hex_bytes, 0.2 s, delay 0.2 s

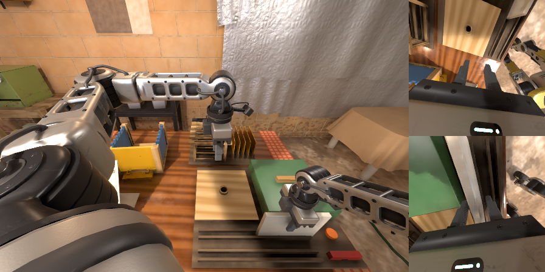R 274 516 242, 0 100 0, 0 0 -100, 40. L 41 317 357, 0 100 0, 8 0 -100, 34. Base. Head 46 35. Camera 646, 0 58 81, 100 0 0

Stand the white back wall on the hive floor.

8008008008027FD7FCFFF800800800800800800B18800800800800800
